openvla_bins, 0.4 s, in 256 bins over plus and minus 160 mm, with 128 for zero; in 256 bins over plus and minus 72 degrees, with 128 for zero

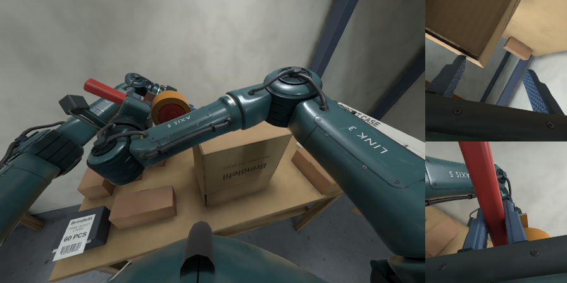R -207 -102 373, -29 -63 72, 59 -71 -38, 22. L -84 -133 569, 87 29 40, -28 -38 88, 80. Base. Head -4 41. Camera 601, 0 -75 -66

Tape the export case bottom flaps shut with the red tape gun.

149 117 126 123 117 141 0 128 128 128 128 128 128 185 128 128 128 128 128
